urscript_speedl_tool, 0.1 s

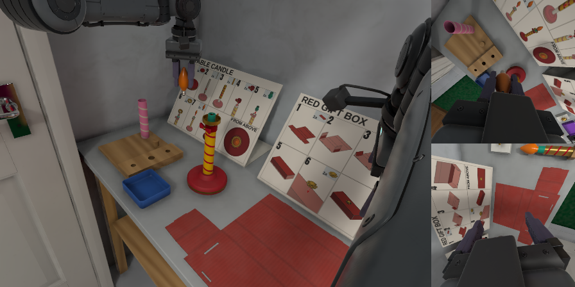R 264 244 293, 21 94 26, -43 33 -84, 94. L -76 270 751, 0 100 0, 100 0 -8, 31. Base. Camera 540, 4 54 84, 100 -7 0

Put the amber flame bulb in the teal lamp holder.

speedl(in_tool([0.000, 0.000, 0.000, 0.00, 0.00, 0.00]), a=5) # right
rq_move(0) # right
speedl(in_tool([-0.072, 0.046, -0.117, 0.08, 0.03, -0.73]), a=5) # left
rq_move(180) # left
set_base([0.000, 0.000, 0.00])
